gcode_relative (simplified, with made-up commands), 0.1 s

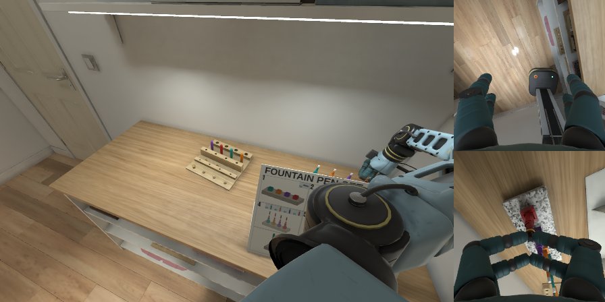R 37 -747 104, 18 2 -98, -8 100 1, 5, tips 19 -9 109, 19 12 109, -19 7 108, -19 -7 108. L 508 213 341, 0 0 -100, 0 -100 0, 112, tips 19 66 131, 19 -66 131, -19 -66 131, -19 66 131. Base. Head -46 41. Camera 110 -62 634, 52 -54 -66, -72 -70 0

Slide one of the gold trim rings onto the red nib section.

T1 G91 G1 X0.1 Y0.0 Z-1.7 A0.0 B0.0 C0.0 S0.0
